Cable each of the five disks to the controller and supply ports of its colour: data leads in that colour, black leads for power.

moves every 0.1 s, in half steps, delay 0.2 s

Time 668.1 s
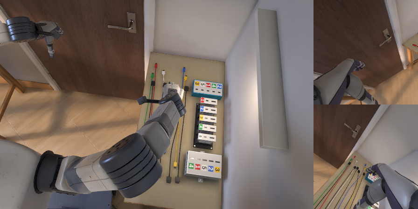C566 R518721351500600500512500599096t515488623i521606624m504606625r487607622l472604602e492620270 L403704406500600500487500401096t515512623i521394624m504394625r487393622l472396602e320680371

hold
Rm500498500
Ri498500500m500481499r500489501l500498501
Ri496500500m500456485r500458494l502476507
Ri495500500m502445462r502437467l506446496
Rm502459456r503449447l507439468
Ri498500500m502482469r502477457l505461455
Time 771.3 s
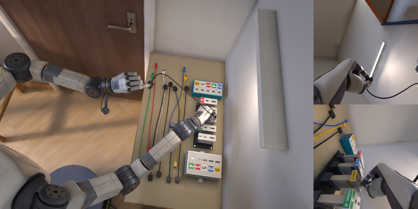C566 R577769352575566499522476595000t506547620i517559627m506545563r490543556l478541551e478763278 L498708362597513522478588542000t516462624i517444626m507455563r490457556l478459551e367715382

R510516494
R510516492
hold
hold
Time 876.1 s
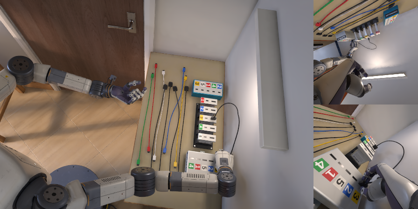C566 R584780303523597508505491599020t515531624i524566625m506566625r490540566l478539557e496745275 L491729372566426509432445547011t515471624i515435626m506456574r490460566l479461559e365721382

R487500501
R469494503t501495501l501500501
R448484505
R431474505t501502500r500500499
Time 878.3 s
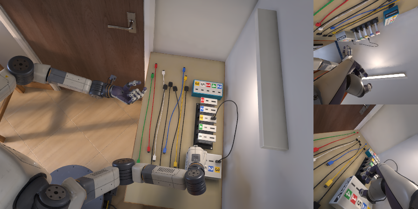C566 R552766303523597508505491599032t515519626i523578628m505554616r490540567l479539559e475761287 L491729372566426509432445547011t515471624i515435626m506456574r490460566l479461559e365721382

Ri495509497
Rm501499494
Rm500501496
Rm500501496
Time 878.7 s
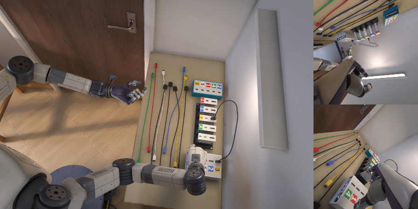C566 R552766303523597508505491599070t515489623i516605624m506542579r490540567l479539559e475761287 L491729372566426509432445547011t515471624i515435626m506456574r490460566l479461559e365721382

R500502500497504499500t500514501i499491501
R501506497496512495500t500516499i499488501
R500510496492524490500t500514497i500488500e472526487
R500514494488534485500t500510492i500493499e460542468
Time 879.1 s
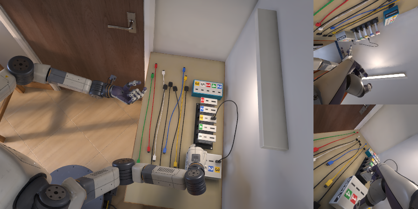C566 R552766303524597506506492599060t515496624i515599626m506543574r490540567l479539559e474762287 L491729372566426509432445547011t515471624i515435626m506456574r490460566l479461559e365721382

R493520494488544485500t501512484i500491488e451552452
R486522492488552485500t501511486i501488482e448554443
R479524489489556487500t500510490i501490484e447552435
R470524488491558488500t500503497i501492492e451544433
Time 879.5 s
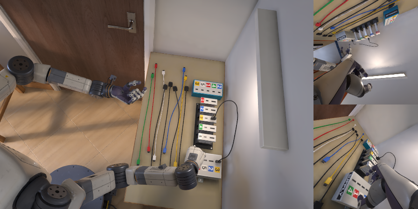C566 R552769301532594492531498595035t516513612i515583620m506543574r490540567l479539559e465771279 L491729372566426509432445547011t515471624i515435626m506456574r490460566l479461559e365721382

R463524487495560493500t500503499i500497498e456534438
R454522486499560496500t500501500e464526441
R449522485502560499500t501506499i501495499m500500498r500500498l500500499e472520444
R442522484504560500500t500501500i500498500m500501500r500500499l500499500e478516449
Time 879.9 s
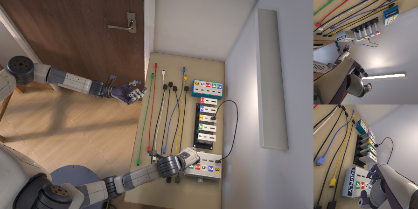C566 R545774298530591473567500575025t516519606i516574607m506543574r490540567l479539559e456779266 L491729372566426509432445547011t515471624i515435626m506456574r490460566l479461559e365720382

R440522483507560502500t500506499i501492498m500500498r500500498l500500499e483510455
R437522482508560503500t500498501i500501501m500500501r500500501l500500501e484508465
R435526482508560505500e485506473
R435532482508558505500r500500501e472508489
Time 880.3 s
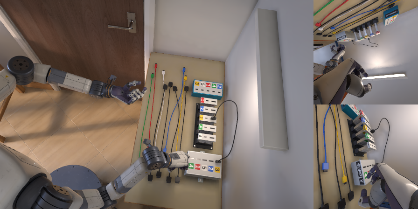C566 R533778294518592466591498541018t516524606i517569606m506544573r490540565l479539559e452781257 L491729372566426509432445547011t515471624i515435626m506456574r490460566l479461559e365721382

R440540483508554505500t500499500e457510504
R449546485506544504500
R461548489503534503500
R476546492503520501500
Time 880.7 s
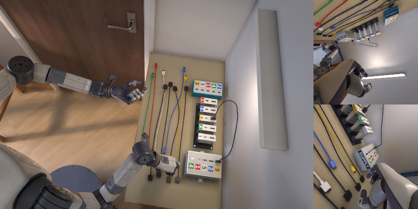C566 R520785291502595468600499504022t517521607i517572608m506543574r490540566l479539560e444783256 L491729372566426509432445547011t515471624i515435626m506456574r490460566l479461559e365721382

R488536496501510502500
R495520498
hold
hold
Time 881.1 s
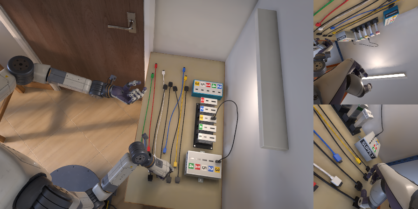C566 R515793290497595469600501491022t517521607i517572608m506543574r490540566l479539560e438784256 L491729372566426509432445547011t515471624i515435626m506456574r490460566l479461559e365721382

hold
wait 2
R502512499502502499500
R502522499501504497500
R500532500499504498500
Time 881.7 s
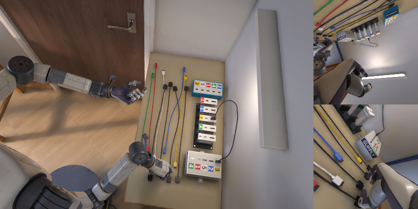C566 R515794290496595470600501490022t517521607i517572608m506543574r490540566l479539560e438784256 L491729372566426509432445547011t515471624i515435626m506456574r490460566l479461559e365721382

R498534501499504498500
R500530500
R500522500
R500514500
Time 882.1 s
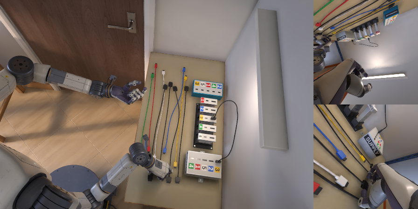C566 R515801290497595470599500488022t517521607i517572608m506543574r490540566l479539560e435785255 L491729372566426509432445547011t515471624i515435626m506456574r490460566l479461559e365721382

R498514501
R500516500i500501501
R500516500t501505500i501496501
Ri500496501
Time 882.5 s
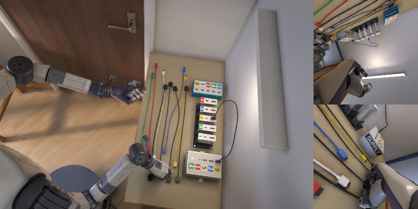C566 R515801290498595470599498487022t516521606i517572607m506543574r490540566l479539560e435785255 L491729372566426509431445547011t515471624i515435626m506456574r490460566l479461559e365721382

hold
Ri500496501
Ri500496501
hold
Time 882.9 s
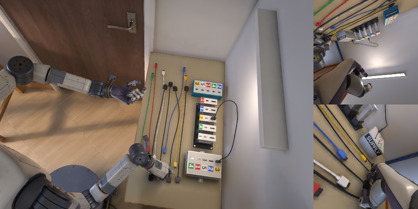C566 R515801290498595470599498487020t516523606i517572607m506543574r490540566l479539560e435785255 L491729372566426509431445547011t515471624i515435626m506456574r490460566l479461559e365721382

Rt501502500i501497500
Rt501509498i501491498m500500497r500500497l500500498
Rt502515495i503485494l501500497
Rt503517495i503485494m500500497r500500497
